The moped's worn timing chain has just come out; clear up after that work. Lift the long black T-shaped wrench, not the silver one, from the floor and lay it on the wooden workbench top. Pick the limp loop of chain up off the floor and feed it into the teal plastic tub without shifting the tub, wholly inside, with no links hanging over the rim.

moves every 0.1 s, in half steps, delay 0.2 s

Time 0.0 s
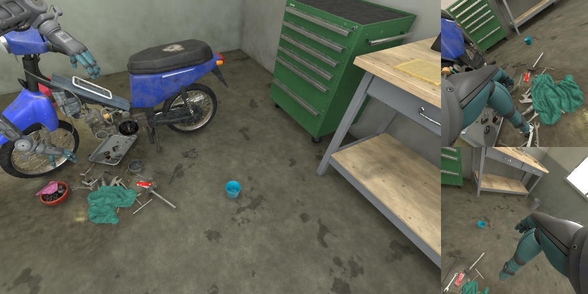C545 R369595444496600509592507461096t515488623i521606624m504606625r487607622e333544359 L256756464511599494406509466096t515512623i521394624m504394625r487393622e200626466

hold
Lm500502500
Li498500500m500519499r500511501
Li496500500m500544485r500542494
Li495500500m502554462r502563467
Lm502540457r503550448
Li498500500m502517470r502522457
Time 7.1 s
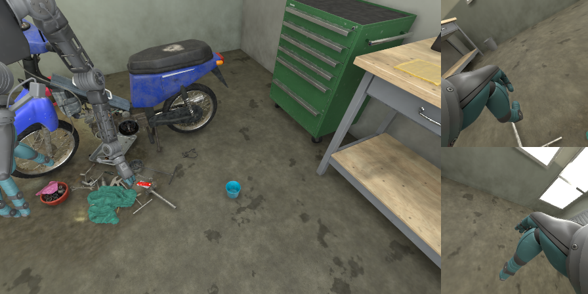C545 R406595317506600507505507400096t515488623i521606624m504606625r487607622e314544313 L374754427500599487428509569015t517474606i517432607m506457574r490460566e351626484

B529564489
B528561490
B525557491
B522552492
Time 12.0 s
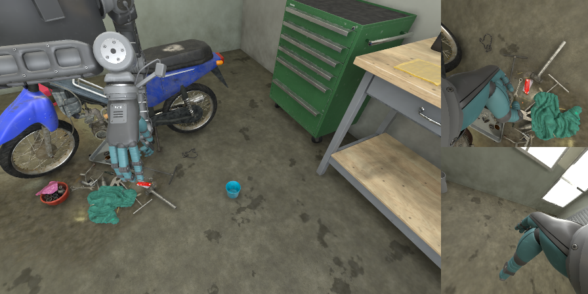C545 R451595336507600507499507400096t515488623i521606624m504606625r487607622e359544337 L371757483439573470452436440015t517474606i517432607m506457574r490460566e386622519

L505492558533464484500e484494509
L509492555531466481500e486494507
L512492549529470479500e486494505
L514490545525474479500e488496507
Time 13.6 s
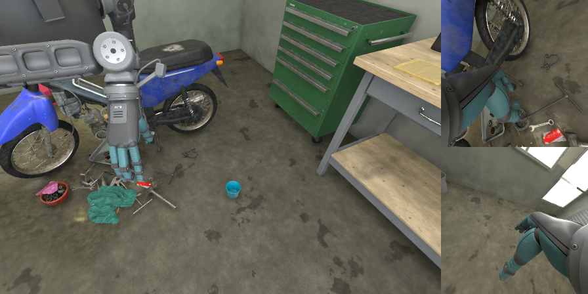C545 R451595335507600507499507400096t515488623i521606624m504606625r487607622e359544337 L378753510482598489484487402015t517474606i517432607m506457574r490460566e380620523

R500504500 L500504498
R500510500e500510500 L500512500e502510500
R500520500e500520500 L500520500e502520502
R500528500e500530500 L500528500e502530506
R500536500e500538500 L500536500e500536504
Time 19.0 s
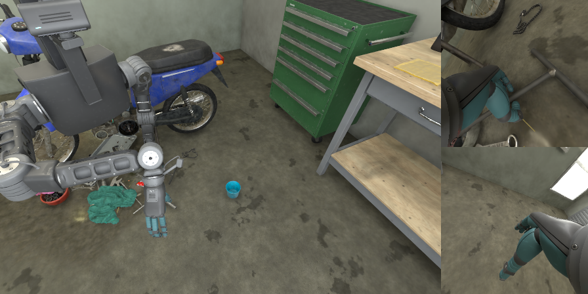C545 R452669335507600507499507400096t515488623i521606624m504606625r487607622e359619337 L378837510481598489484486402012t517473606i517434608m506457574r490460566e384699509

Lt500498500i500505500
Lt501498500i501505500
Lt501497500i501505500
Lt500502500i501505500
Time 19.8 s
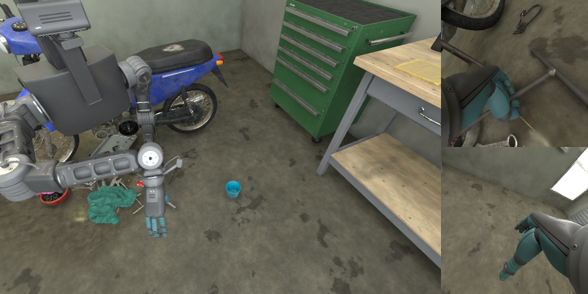C545 R452670336507600507499507400096t515488623i521606624m504606625r487607622e359619337 L378837511481598490484486402005t517470607i519445608m506457574r490460566e384699509

Lt502482490i504516488m500500497r500500497
Lt502482490i504517488m500500497r500500497
Lm500500497
Lt502483491i504518488m500500497r500500497
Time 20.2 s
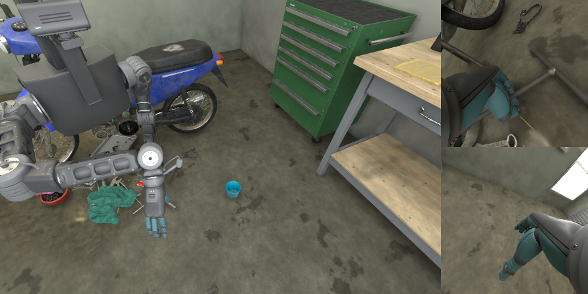C545 R451670335507600507499507400096t515488623i521606624m504606625r487607622e359619337 L377837510481598489484486402000t518465605i519445607m506457571r490459563e384700509

Lm500500497r500499497
hold
R500496500 L502494500m500500497r500499497e502496502
R500488500e500488500 L502488502e502488502
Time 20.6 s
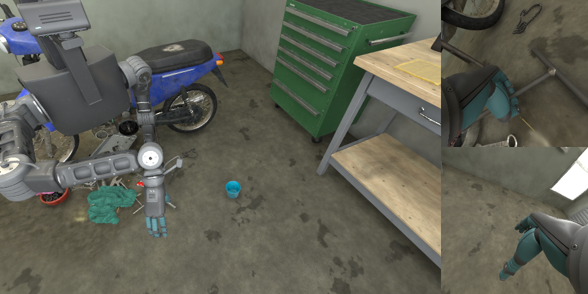C545 R451670335507600507499507400096t515488623i521606624m504606625r487607622e359619337 L377837510481598490484486402000t518465605i519445608m506457567r490459559e384700509

R500478500e500478500 L502478502e500478502
R500470500e500470500 L500470500m500499498r500499499e498470502
R500462500e500462500 L500460500e498460504
R500456500e500456500 L500450500e495454514
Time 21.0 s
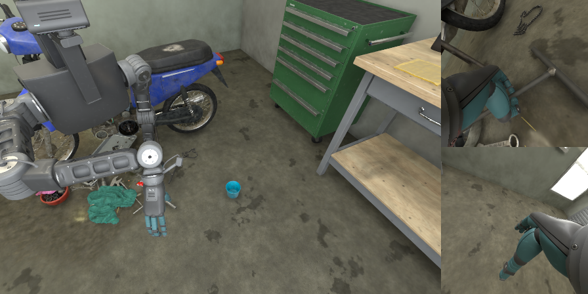C545 R451666335507600507499507400096t515488623i521606624m504606625r487607622e359615337 L378835510481598490484486402000t517465605i519445608m506457565r490458557e384696509

R500448500e500452500 L500442502e493448526
R500448502e500452500 L500442502e493448524
R500450502e500452500 L502448502e497450514
R500454500e500454500 L500452500e500454504
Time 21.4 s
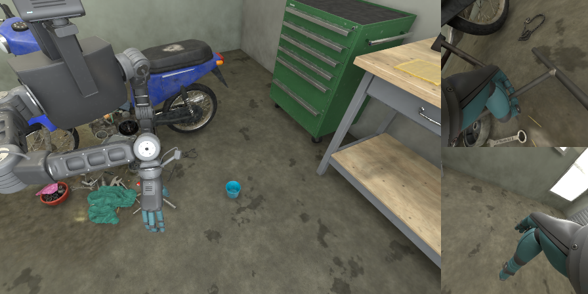C545 R451657335507600507499507400096t515488623i521606624m504606625r487607622e359606337 L377825510481598490484486402000t517465605i519445608m506456563r490457556e383686512

R502456498e500454500 L500454498e500454502
R500456500e500456500 L500454500e500454502
R500456502e500456500 L500454502e498454504
R500456502e500456500 L500454502e500454502
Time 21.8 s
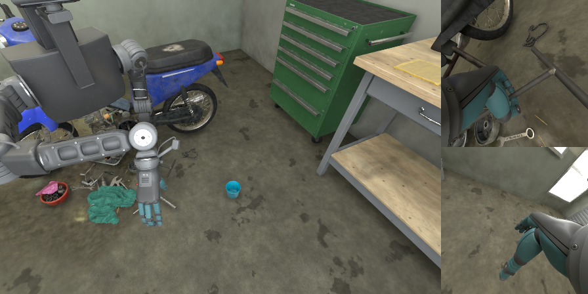C545 R452647335507600507499507400096t515488623i521606624m504606625r487607622e359596337 L378815510481598489484486402000t517465605i519445608m506456563r490457556e383677513

R500456500e500454500 L500452500e498454504
R500456500e500456500 L502454498e500454500
R500454498e500454500 L500452500e498454504
R500456500e500456500 L500454500e500454500
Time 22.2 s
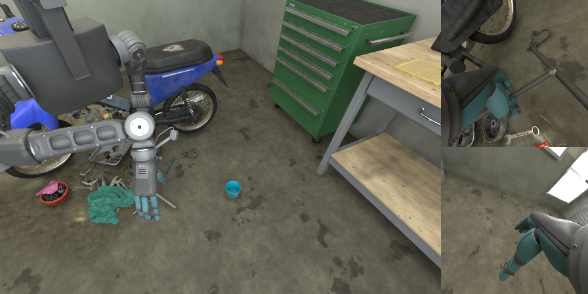C545 R451638335507600507499507400096t515488623i521606624m504606625r487607622e359587337 L378806510481598490484486402000t517465605i519445608m506456563r490457556e383668513

R500456500e500454500 L500456502e500454498
R500456502e500456500 L500454500e500454502
R502456500e500456500 L500454500e500454504
R502458500e500456500 L500456502e500456502
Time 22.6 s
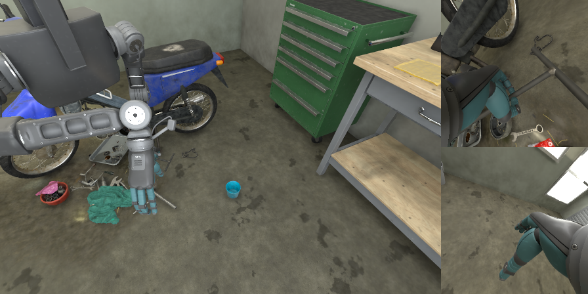C545 R451629335507600507499507400096t515488623i521606624m504606625r487607622e359578337 L378797510481598489484486402000t517465605i519445608m506456563r490457556e383659512

R500456500e500456500 L502456502e500456504
R500456500e500458500 L500454500e498456504
R500454500e500456500 L500454500e498454504
R500458500e500456500 L500454500e500454502
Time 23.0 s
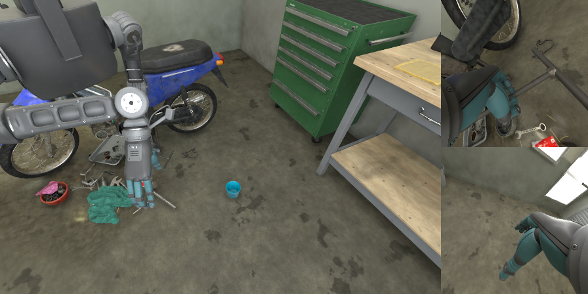C545 R452620335507600507499507400096t515488623i521606624m504606625r487607622e359570337 L378788510481598489484486402000t517465605i519445608m506456563r490457556e383650513

R500456500e500454500 L500454500e500454502
R500458500e500456500 L502456500e500454500
R500456502e500458500 L500456500e500456502
R500456500e500458500 L500454500e500456504
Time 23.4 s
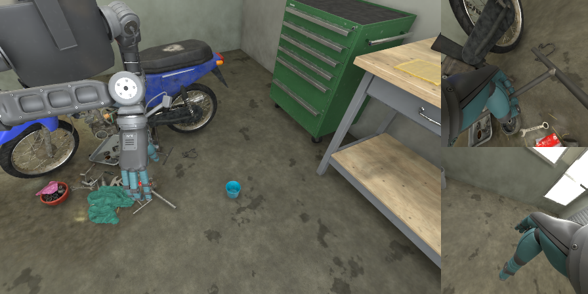C545 R452612335507600507499507400096t515488623i521606624m504606625r487607622e359561337 L378779510481598490484486402000t517465605i519445608m506456563r490457556e383641512

R500456500e500456500 L500454502e500454504
R500458500e500456500 L500454502e498454502
R500456500e500456500 L500456500e500456500
R500460500e500458500 L500458500e502458494
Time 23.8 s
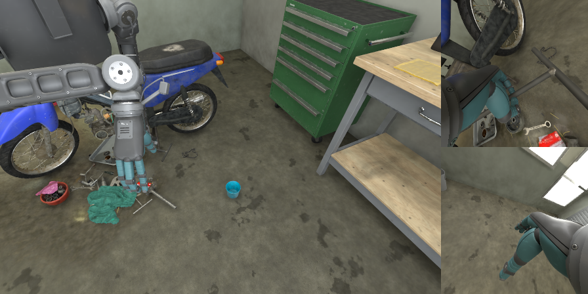C545 R451603335507600507499507400096t515488623i521606624m504606625r487607622e359552337 L378771510481598490484486402000t517465605i519445608m506456563r490457556e383633513

R500468500e500460500 L500466500e507462478
R500478500e500472500 L502476500e505470480
R500486500e500484500 L502486498e505484486
Le500496500
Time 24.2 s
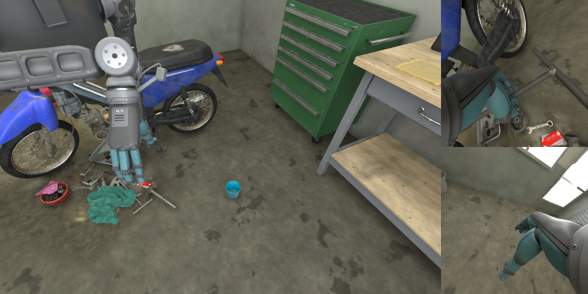C545 R451596335507600507499507400096t515488623i521606624m504606625r487607622e359544337 L377763510481598490484486402000t517465605i519445608m506456563r490457556e384625509

hold
hold
R500498500
hold
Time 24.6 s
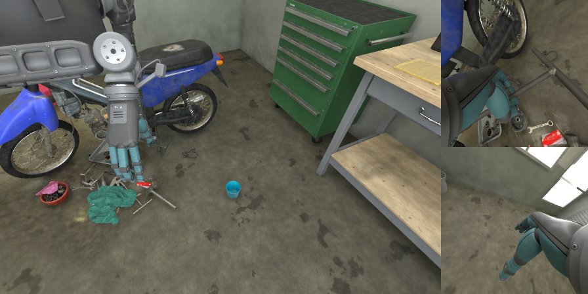C545 R451595335507600507499507400096t515488623i521606624m504606625r487607622e359544337 L378762510481598490484486402000t517465605i519445608m506456563r490457556e384624508

L502496502
L516484495502506496500
L537464488502514490500
L561444477505522484500
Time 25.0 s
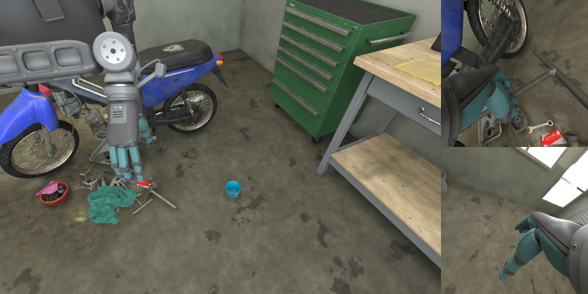C545 R451595335507600507499507400096t515488623i521606624m504606625r487607622e359544337 L378762510481598490483486402000t517465605i519445608m506456563r490457556e384624510

L575432474505528482500
L584424466507532480500i504518486m500499500
L584420464507534478500
L584420460505534478500e524486545
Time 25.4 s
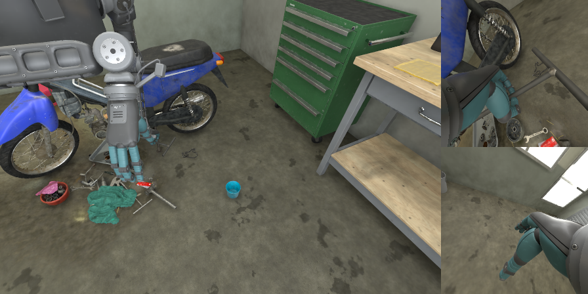C545 R451595335507600507499507400096t515488623i521606624m504606625r487607622e359544337 L390751506490599495467492406000t517465606i519445608m506456563r490457556e384620523

L580420458505534478500e528488539
L576420452507534478500e529490529
L571420445507534478500e527494521
L565420437507534480500
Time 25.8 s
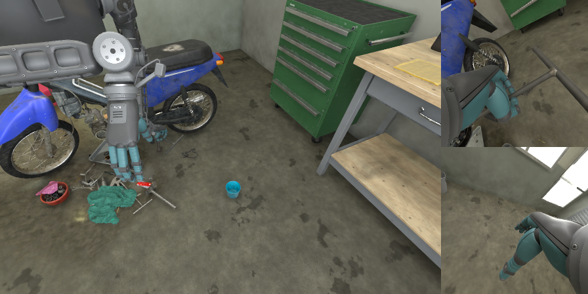C545 R451595335507600507499507400096t515488623i521606624m504606625r487607622e359544337 L407735498504600501445503416000t517465605i519445608m506455563r490457556e389617532

L559420431507534480500
L552420424507534482500
L546422418507534482500
L540424414507532484500
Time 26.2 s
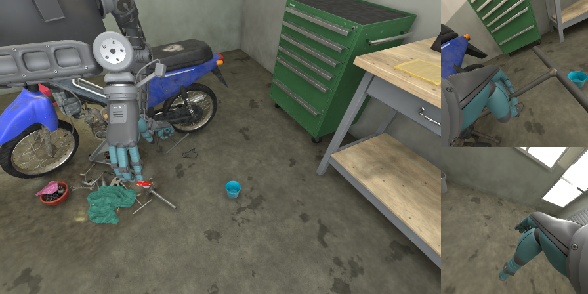C545 R451595335507600507499507400096t515488623i521606624m504606625r487607622e359544337 L421720485518598503428515432000t517465606i519445608m506455563r490457556e394617534

L536426412507532484500e531510481
L534426410507532484500e535512478
L532426409507532484500e533512476
L532424409507530484500e531510473
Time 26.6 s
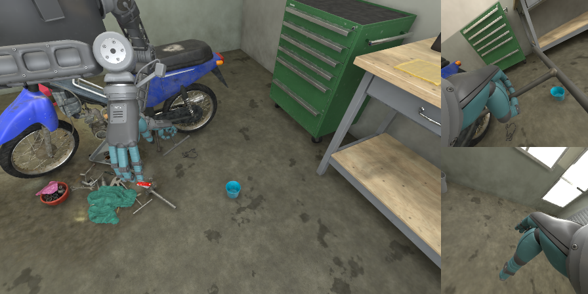C545 R451595335507600507499507400096t515488623i521606624m504606625r487607622e359544337 L429705468529596503417526451000t517465606i519445608m506455563r490457556e400618530

L532424411507530486500
L534424412507532486500
L534426412507532484500
L532424411507532484500
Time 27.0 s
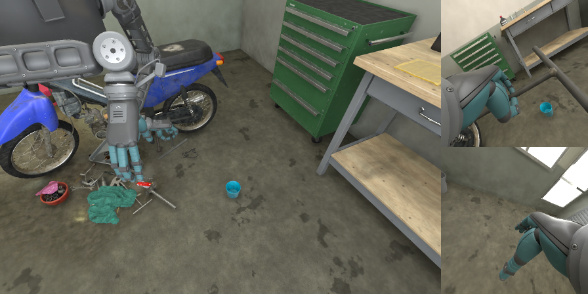C545 R451595335507600507499507400096t515488623i521606624m504606625r487607622e359544337 L436690450539592500412537471000t517465606i519445607m506455563r490457556e406620525

L532422413507530486500e542504468
L534416418505530486500e545502472
L536414422503528486500e545500474
L534412428503528486500e545496476
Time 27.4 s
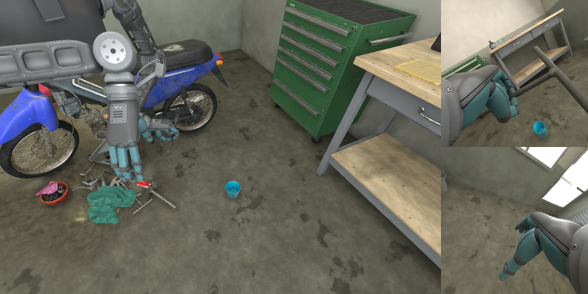C545 R451595335507600507499507400096t515488623i521606624m504606625r487607622e359544337 L443675432547588496412547492000t517465606i519446607m506455563r490457556e414621519

L533408430503526486500e545494476
L533406434503526486500e545492476
L535402436501524488500e545490478
L535400440501524488500e545488480
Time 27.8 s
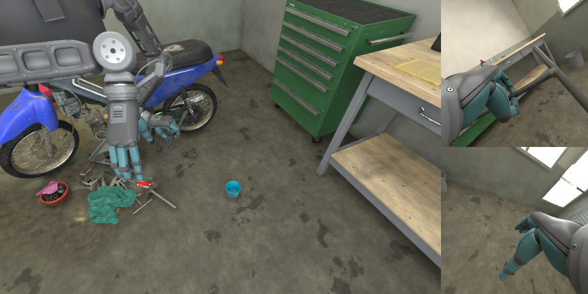C545 R451595335507600507499507400096t515488623i521606624m504606625r487607622e359544337 L450657417554583488417555509000t517465606i519446607m506455563r490457556e423620514

L537398444499522488500e545486480
L534396450499522488500e547484480
L534392454498520490500e547482480
L534390458496520490500e545480480
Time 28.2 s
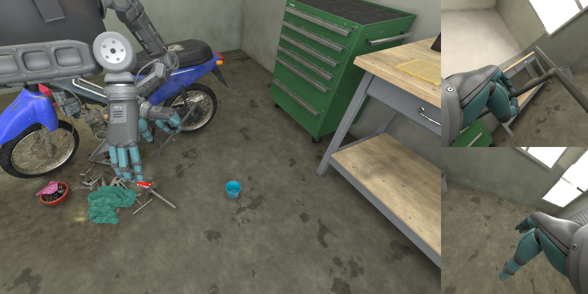C545 R451595335507600507499507400096t515488623i521606624m504606625r487607622e359544337 L457637405558579479425562522000t517465606i519446607m506455563r490457556e432618510

L534390460494518490500e545478480
L534390464494518490500e545476478
L534388466496516490500e545474476
L534388466496516492500e543472474
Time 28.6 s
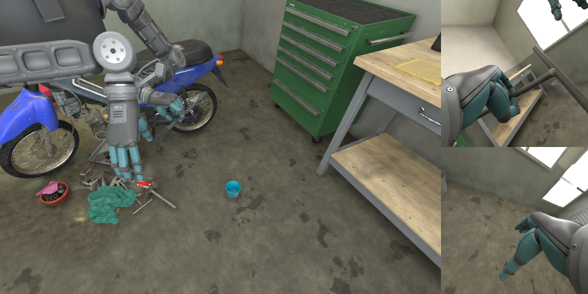C545 R451595335507600507499507400096t515488623i521606624m504606625r487607622e359544337 L464616396560574470433568530000t517465606i519446607m506455563r490457556e441613505

L534388466496518492500e543470472
L534388466494518492500e545468472
L534388468494516490500e543466470
L532398469494514492500e539466472
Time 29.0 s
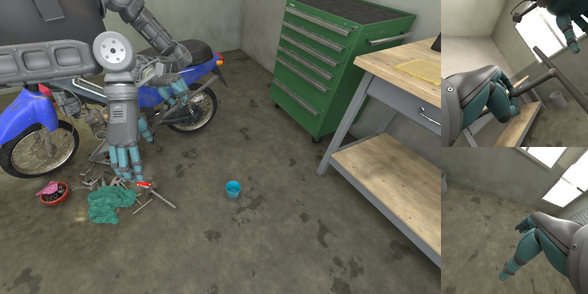C545 R451595335507600507499507400096t515488623i521606624m504606625r487607622e359544337 L471593389561569461441572536000t517465606i519446607m506455563r490457556e450608500

L527414473496512494500e533470476
L517444485498508496500
L506474494
hold
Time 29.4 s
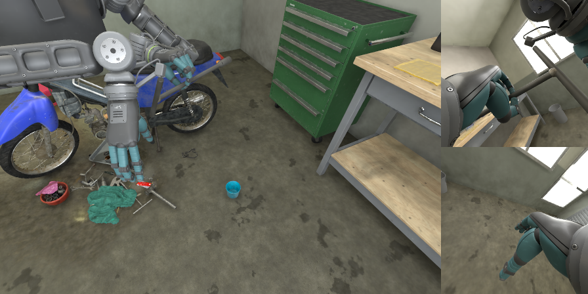C545 R451594335507600507499507400096t515488623i521606624m504606625r487607622e359544337 L476575383560565454448576539000t517465606i519446607m506455563r490457556e456602495

hold
hold
B501501500
B502504501
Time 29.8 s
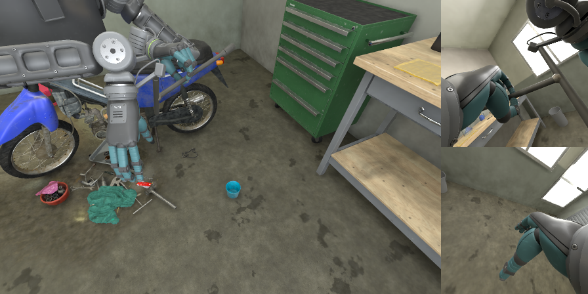C545 R451595335507600507499507400096t515488623i521606624m504606625r487607622e359544337 L477573382560564453449576539000t516465606i519446607m506455563r490457556e456602494

B504510501
Li504517488 B507517502
B510525503
B512531504
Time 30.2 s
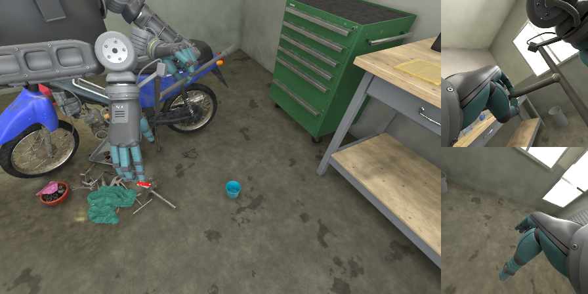C545 R454595336507600507500507400096t515488623i521606624m504606625r487607622e363544338 L479573383560564453449576539000t516465606i519446607m506455563r490457556e460602496

B515537505
B517542506
B519548506
B522553507
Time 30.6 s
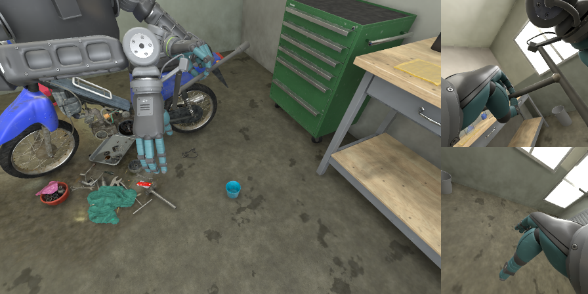C545 R468595344506600507501507400096t515488623i521606624m504606625r487607622e378544345 L492573391561564454448576539000t516465606i519446607m506455563r490457556e473602504

B524557507
B526561508
B528564508
B529567509
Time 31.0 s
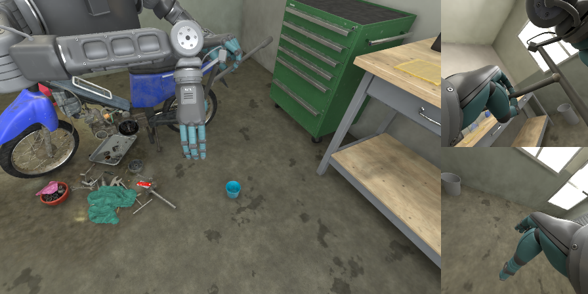C545 R491594356507600507503507400096t515488623i521606624m504606625r487607622e402544355 L515573403562564455448577538000t516465606i519446607m506455563r490457556e494602517

B530569509
B532571509
B533572510
B534572510
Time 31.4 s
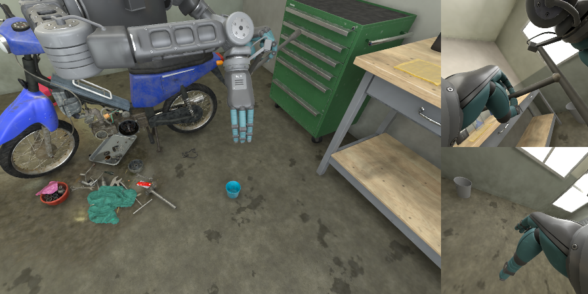C545 R520595371506600507505507400096t515488623i521606624m504606625r487607622e432544369 L543573419563564457447577536000t516465606i519446607m506455563r490457556e520602532

B534571510
Lt505482490i504517489 B534570509
B534569509
B533567509
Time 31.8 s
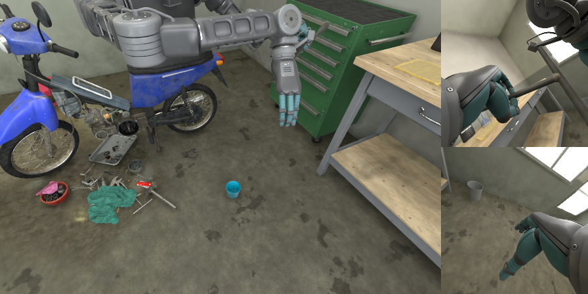C545 R553594388506600507508507401096t515488623i521606624m504606625r487607622e464544383 L574573437564564458446577535000t516465606i519446607m506455563r490457556e547602549

B532564509
B532560508
B530557508
B528553507
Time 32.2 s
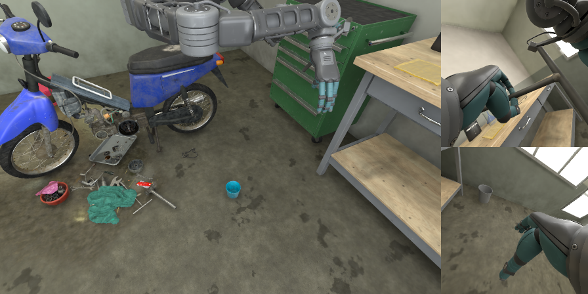C545 R582595404506600508510507401096t515488623i521606624m504606625r487607622e493544395 L602573453565564460445577534000t516465606i519446607m506455563r490457556e572602563

B526548507
B524543506
B520538505
B518532504
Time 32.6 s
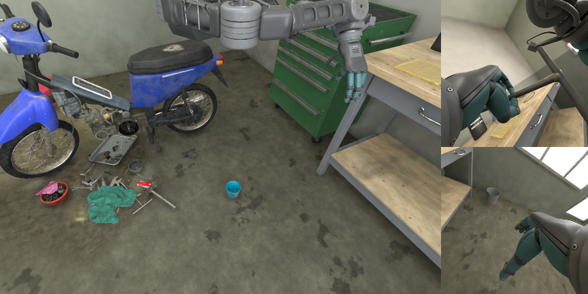C545 R606595416506600508512507401096t515488623i521606624m504606625r487607622e516544406 L625573466566564461445577533000t517465606i519446607m506455563r490457556e592602575

B515526503
B511520503
B507514502
B505508501
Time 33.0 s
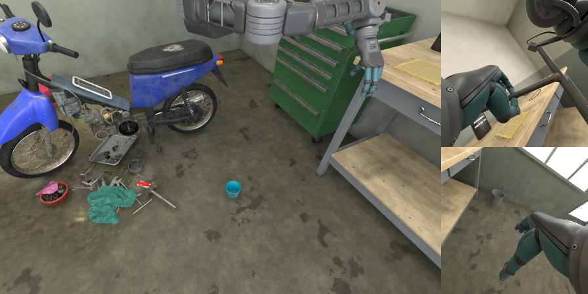C545 R620594423506600508513507401096t515488623i521606624m504606625r487607622e529544411 L638573473566564462444577532000t517466606i519446607m506455563r490457556e603602582

hold
hold
hold
hold
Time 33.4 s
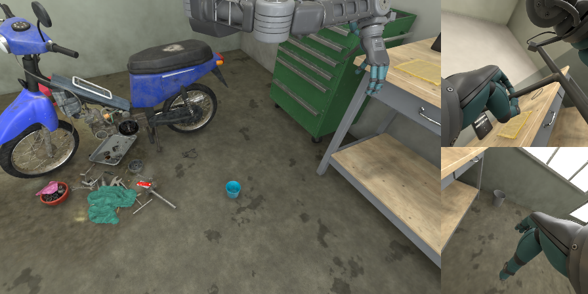C545 R623594425506600508514507401096t515488623i521606624m504606625r487607622e531544412 L641573475566564462444577532000t517466606i519446607m506455563r490457556e605602583

hold
hold
hold
hold
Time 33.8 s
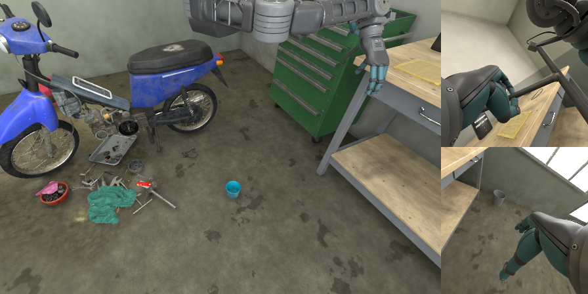C545 R623594425506599508514507401096t515488623i521606624m504606625r487607622e531544412 L641573475566564462444577532000t517466606i519446607m506455563r490457556e605602583

R500500500500500500500 L523502513508504506500
L551506528513508515500
L578510544521510521500
L590514550525512525500t504481488i504516489e531442560
